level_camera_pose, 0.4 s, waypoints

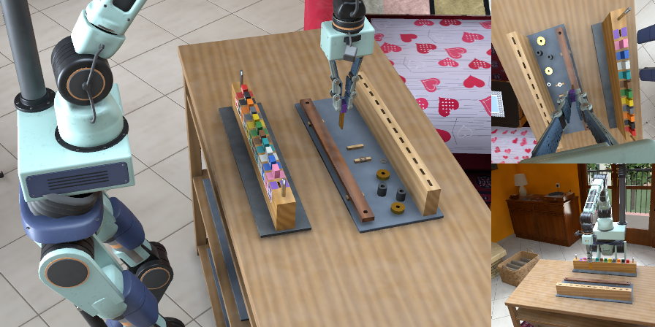R 197 972 1397, 1 100 0, -97 1 -23, 11. Base. Camera 1169, -1 63 77, 100 1 0
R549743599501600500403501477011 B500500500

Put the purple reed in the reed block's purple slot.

R523744572500600500402500479007
